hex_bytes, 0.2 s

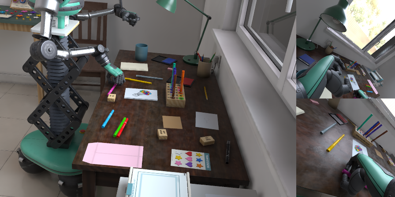R -117 784 1708, 1 100 -1, 98 -1 -21, 4, tips 17 32 106, 19 58 108, 6 44 73, -10 40 65, -22 39 58. L -71 506 2081, -6 17 -98, -100 0 6, 14, tips 17 -26 107, 18 -67 108, 6 -44 74, -10 -40 66, -22 -39 59. Base. Camera 780, 3 44 90, 100 -8 0

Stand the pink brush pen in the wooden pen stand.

800800800800800800F6D800800800800800800800800800800800800800800800800800800800800800DAB800800800800800800800800800800800800800800800800800800
